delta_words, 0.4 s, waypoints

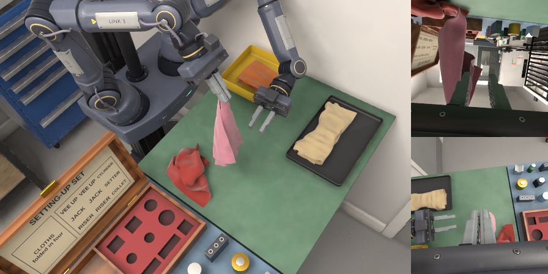R -27 686 572, 44 82 -38, -65 0 -76, 2. L 60 926 642, -55 21 -81, 82 0 -57, 26. Camera 1091, -9 83 55, 99 10 0

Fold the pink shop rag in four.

R right 0 tipaway 0 close 2 L left 27 up 1 near 22 tipaway 0 close 3
